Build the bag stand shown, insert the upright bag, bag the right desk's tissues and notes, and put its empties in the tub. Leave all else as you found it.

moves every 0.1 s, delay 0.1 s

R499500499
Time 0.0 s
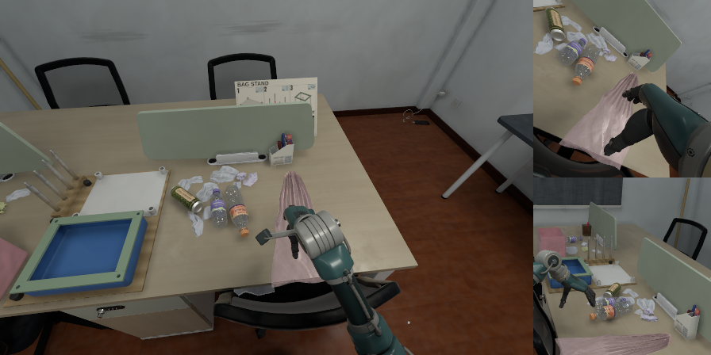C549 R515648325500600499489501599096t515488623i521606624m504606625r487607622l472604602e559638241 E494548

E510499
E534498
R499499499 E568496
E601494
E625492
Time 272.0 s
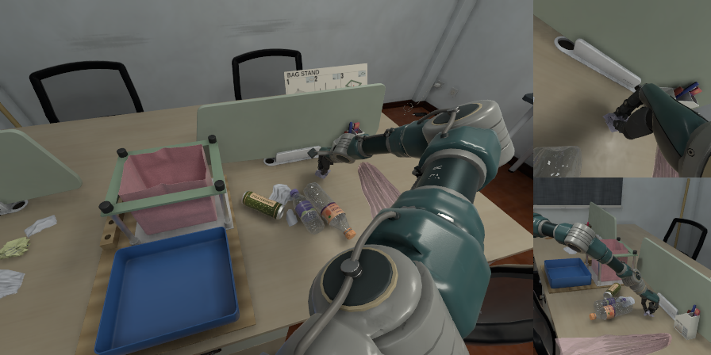C546 R553652410500600503492497600000t516534624i524547625m506547624r490540560l479540554e579555323 E450545

R470452488l500501498
R461457486r500501498
R457461485r500501499l500501499e505500495
R454464484r500501499l500501499
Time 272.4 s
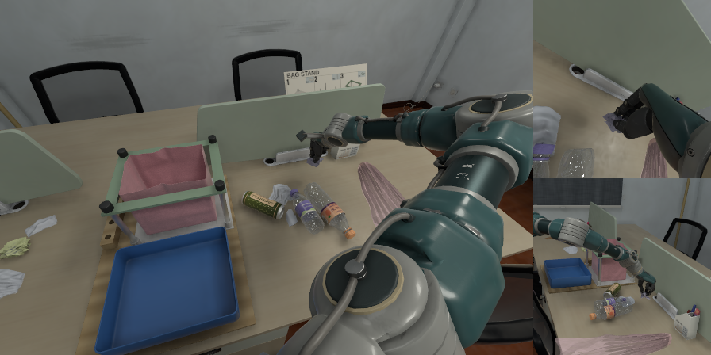C546 R540634406500600504492497600000t516535624i524547625m505545624r490541557l478541552e584549318 E450545

R454464485r500501499
R454465484500500500500r500501499
R455465484r499501499
R457467485r499502499
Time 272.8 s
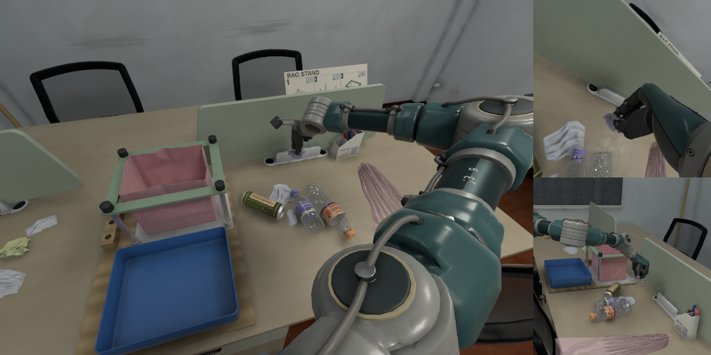C546 R522620401500600504492496600000t516535624i524547625m505545623r490542556l478542551e584550318 E450545

R460469486
R466474488r500501500
R473479490
R482485493
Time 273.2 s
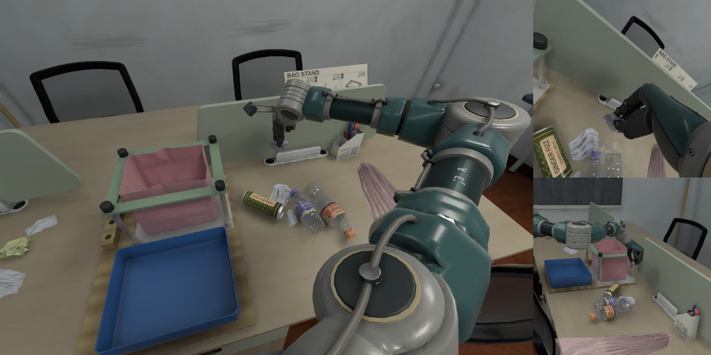C546 R507608396500600504492496600000t516535624i524547625m505545623r490543556l478542551e580553323 E450545

R489490495
R495495497
hold
hold
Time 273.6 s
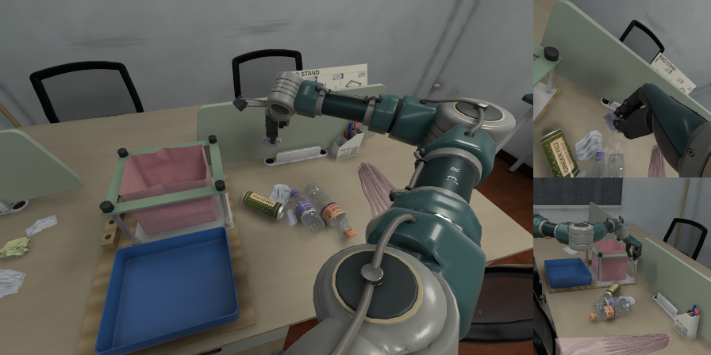C546 R503605395500600503492497600000t516535624i524547625m505545623r490543556l478542551e577555325 E450545

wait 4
R501500499
hold
hold
hold
R491497495
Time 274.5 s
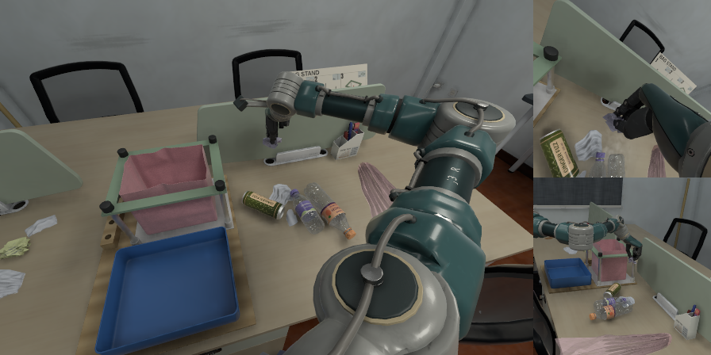C546 R503605395500600503492497600000t516535624i524547625m505545623r490543556l478542551e577555325 E450545

R480495492
R465491488
R456489485
R449488482
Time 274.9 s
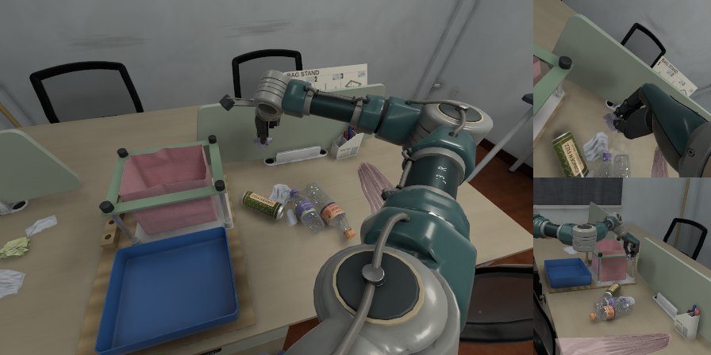C546 R493603392500600503492497600000t516535624i524547625m505545623r490543556l478542551e573557328 E450545

R446487481
R444487480500497500500
R444489480500494500500
R447492481500489500500e460507514
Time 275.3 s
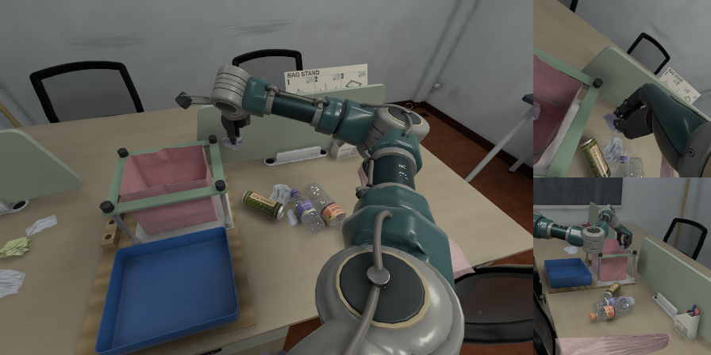C546 R472598384500600503489497599000t516535624i524547625m505545623r490543556l478542551e557564338 E450545

R450495482500484500500e467505510
R456497484499481500500e474503507
R462500486499480500500
R465500488499480500500
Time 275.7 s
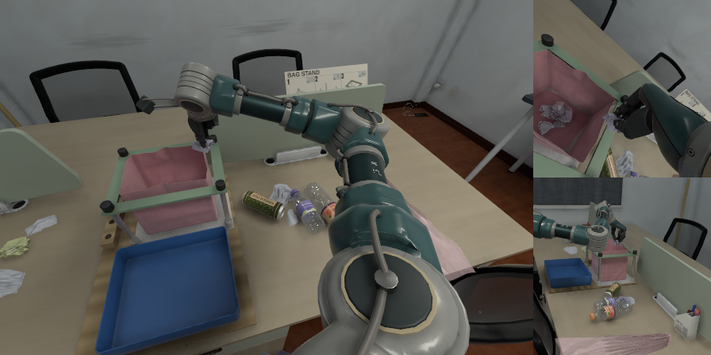C546 R452596378500600502467498595000t516535624i524547625m505545623r490543556l478542551e543566342 E450545

R465500488500479500500
R465500487500479500500
R466503487500480500500
R469510488499482500500
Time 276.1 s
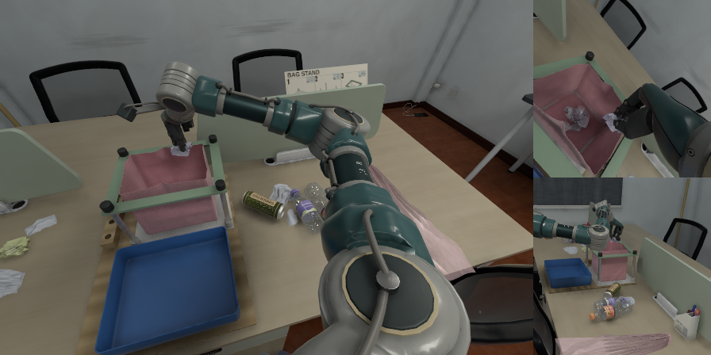C546 R438596374500600501442499581000t516535624i524547625m505545623r490543556l478542551e534568344 E450545

R472519490499484500500
R479531492500487500500
R485539494500491500500
R492543496500495500500e500514497
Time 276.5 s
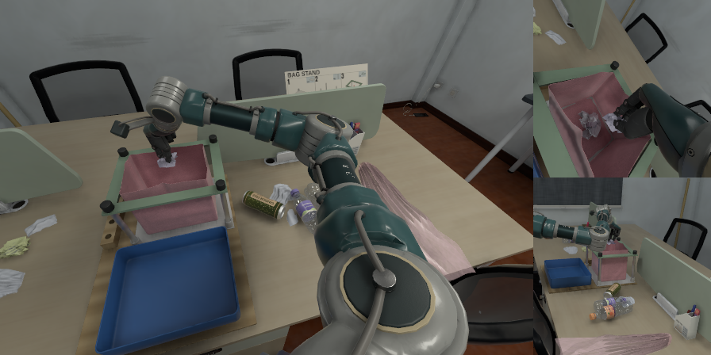C546 R428606370501600500426500567000t516535624i524547625m505545623r490543556l478542551e528571344 E450545

R497540497500498501500
R500532498
R501523498t501516495
R500511498t500510497i498499499m501501499r500499502l500499501
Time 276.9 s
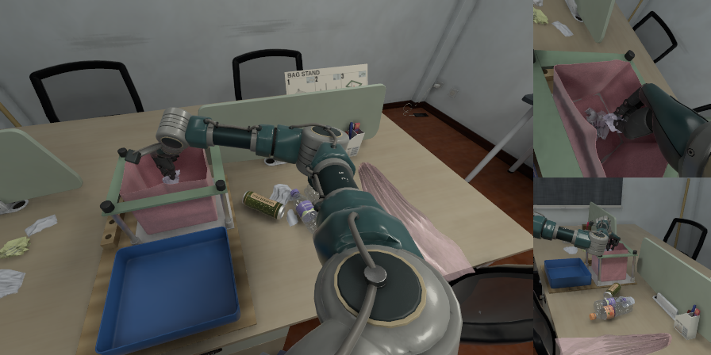C546 R426621370500600500424500565000t516535624i524547625m505545623r490543556l478542551e528577343 E450545

Rt499499499i500510501m501514501r500499503l501498506
R500500499t499491500i501519501m501518501r500498508l501498505
Rt499487501i500518501m501521502r500498507
R500499499t500490501i499514500m501513501l500500502
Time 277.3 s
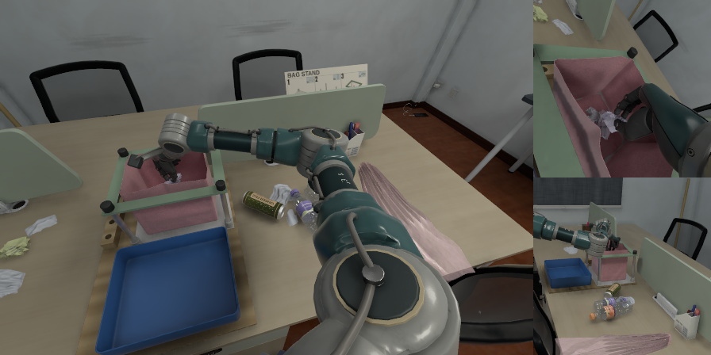C546 R426623370500600500424500565013t515532623i525560626m506559624r490541562l479539556e528578342 E450545

Rt500496501i499506500r500499503l500500502
Rm500501500r500500502
Rl500500502
hold
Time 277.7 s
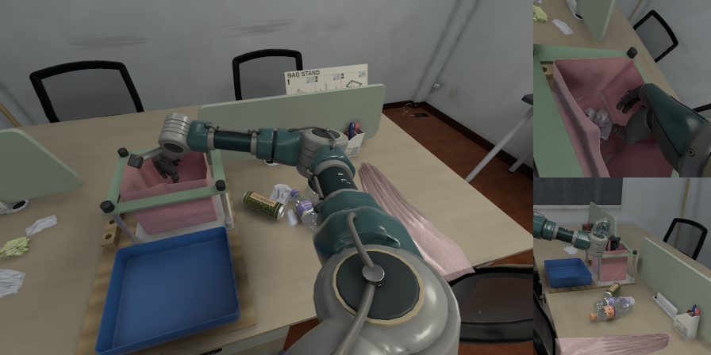C546 R426623370500600500424500565029t515525625i524569626m506569625r490540566l478539558e528578342 E450545

Ri500499500
Rl501500501
hold
hold
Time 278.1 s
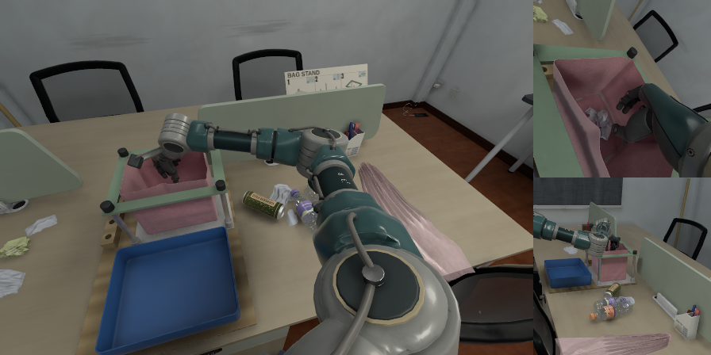C546 R426623370500600500424500565028t515525625i524568626m506568625r490540566l479539559e528578342 E450545

hold
hold
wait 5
R500498498
R500490498
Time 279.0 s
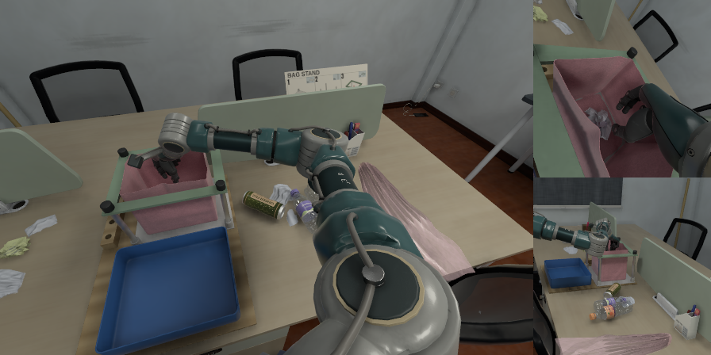C546 R426623370500600500424500565028t515525625i524568626m506568625r490540566l479539559e528578342 E450545

R500479498
R501464498
R502453498500499500500
R509446499500497500500
